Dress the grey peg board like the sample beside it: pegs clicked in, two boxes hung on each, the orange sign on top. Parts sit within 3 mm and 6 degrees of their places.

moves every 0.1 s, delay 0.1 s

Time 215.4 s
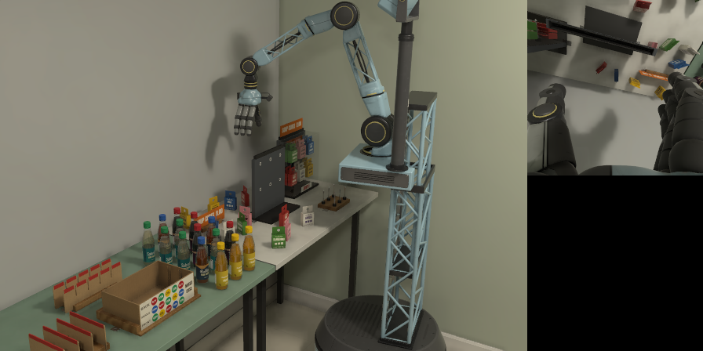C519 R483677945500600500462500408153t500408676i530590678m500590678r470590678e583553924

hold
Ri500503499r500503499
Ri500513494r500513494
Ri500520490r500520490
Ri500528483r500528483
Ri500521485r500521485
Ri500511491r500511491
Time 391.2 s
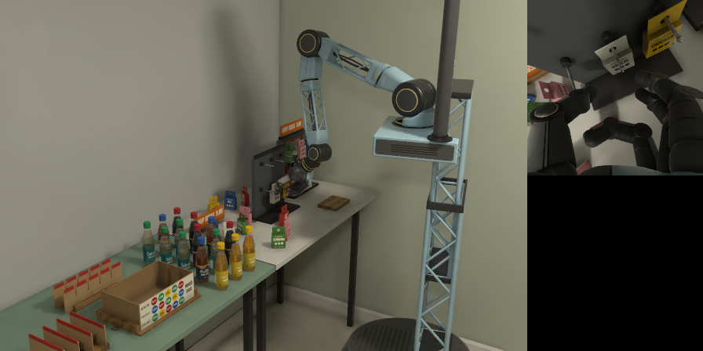C519 R523748918448577537580529552061t500459676i530539678m500543678r470475619e548583919

R504498454501493500500
R502498464500494501500
R501499476
R501499489500498500500
R500500496500499500500
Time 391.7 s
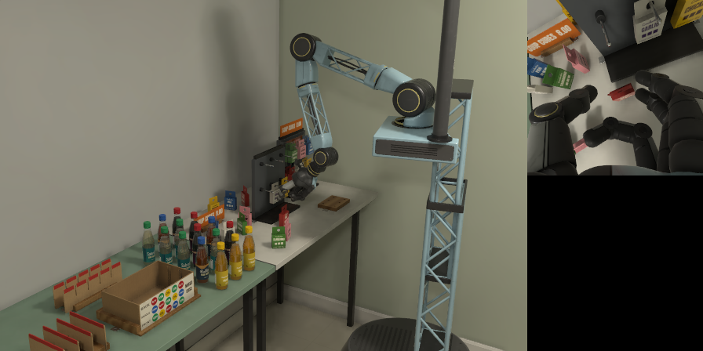C519 R524747899444576532575529559061t500459676i530539678m500543678r470475619e542586912

R500500500
hold
hold
hold
Ri500504500m500501500
hold
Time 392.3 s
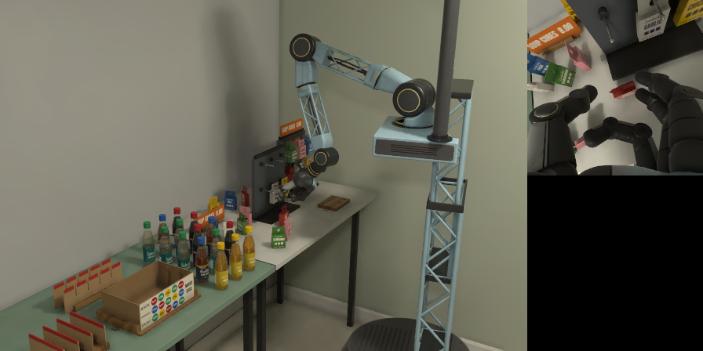C519 R524747899444576532575529560061t500459676i530539678m500543678r470475619e542586912

hold
hold
hold
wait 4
R499505500
R498512501
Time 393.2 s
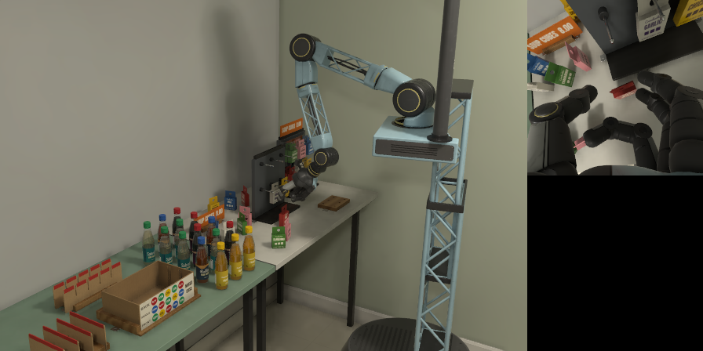C519 R524748899444576532575529560062t500459676i530542678m500544678r470475619e542587913

R497521501
R497528501e491529501
R498532500e490533500
R499532500
R501527501
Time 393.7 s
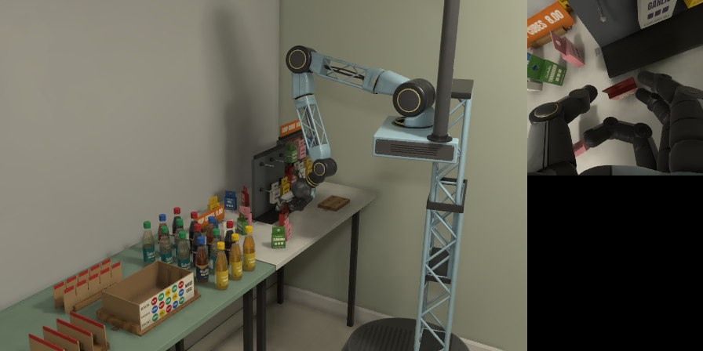C519 R523762899444576532575529560062t500459676i530542678m500544678r470475619e538602913

R501521501
R500513500
R500507499
hold
hold
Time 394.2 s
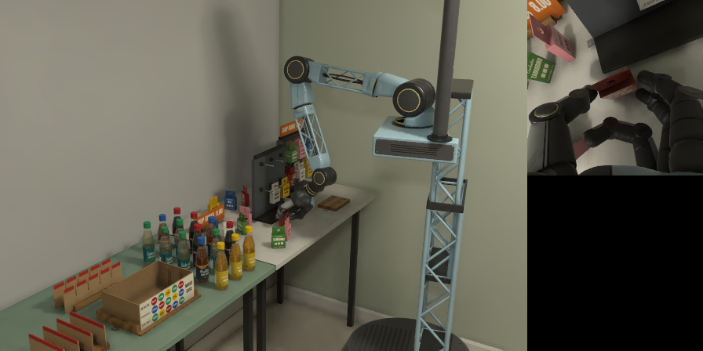C519 R523769899444576532575529560062t500459676i530542678m500544678r470475619e537609914

R500500500
hold
Rt500504500i500491500
hold
Ri500491500
Ri500494500
Ri500495500
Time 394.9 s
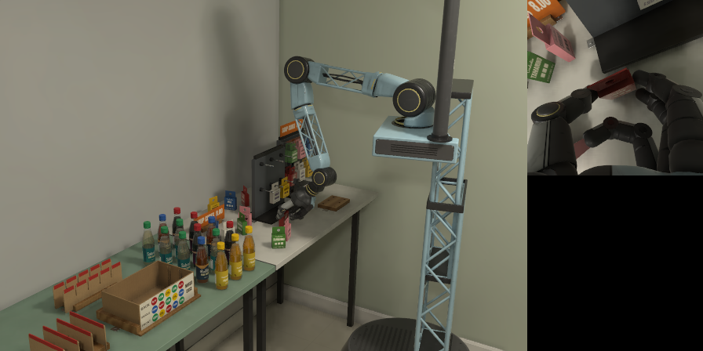C519 R523769899444576532575529560059t500462676i530534679m500544678r470475619e537609914

Rt500502501i500492499
Rt500503501i500490498
Rt500504500i500489497
Rt500506499
Rt500507498
